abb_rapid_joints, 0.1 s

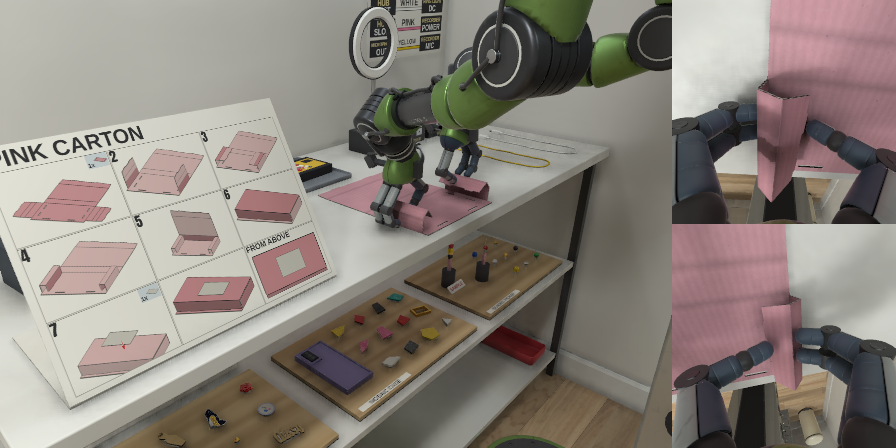R joints 0 -6 88 30 -82 89, 414 -190 36, -1 -17 -98, -6 -98 17, 21, tips 0 -19 128, 12 19 130, -12 19 130. L joints -22 3 70 43 -65 93, 427 8 -2, 0 -1 -100, -5 -100 1, 40, tips 0 30 125, 12 -26 129, -12 -27 129. Torso joints 806. Base. Camera -123 840 429, 60 -69 -40, -76 -65 0
T_ROB_R: MoveAbsJ [0.0,-6.0,88.3,30.3,-81.6,89.0], vmax, fine, tool0;
T_ROB_R: g_MoveTo 21.3;
T_ROB_R: Set_thumb [0.0,-18.9,127.8];
T_ROB_R: Set_index [11.5,19.4,129.6];
T_ROB_R: Set_middle [-11.5,19.4,129.5];
T_ROB_L: MoveAbsJ [-21.6,3.4,69.7,42.9,-64.9,92.7], vmax, fine, tool0;
T_ROB_L: g_MoveTo 39.6;
T_ROB_L: Set_thumb [0.0,30.3,125.0];
T_ROB_L: Set_index [11.5,-26.3,129.3];
T_ROB_L: Set_middle [-11.5,-26.5,129.2];
Set_torso [805.5];
Set_base [0.0,0.0,0.0];

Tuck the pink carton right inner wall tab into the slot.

T_ROB_R: MoveAbsJ [-5.9,-5.4,87.9,21.2,-79.4,95.8], vmax, fine, tool0;
T_ROB_R: g_MoveTo 18.6;
T_ROB_R: Set_thumb [0.0,-18.3,127.9];
T_ROB_R: Set_index [11.5,18.3,129.6];
T_ROB_R: Set_middle [-11.5,18.2,129.5];
T_ROB_L: MoveAbsJ [-22.1,3.9,67.0,41.8,-63.5,92.6], vmax, fine, tool0;
T_ROB_L: g_MoveTo 42.5;
T_ROB_L: Set_thumb [0.0,32.9,129.1];
T_ROB_L: Set_index [11.5,-27.0,130.3];
T_ROB_L: Set_middle [-11.5,-27.2,130.3];
Set_torso [804.4];
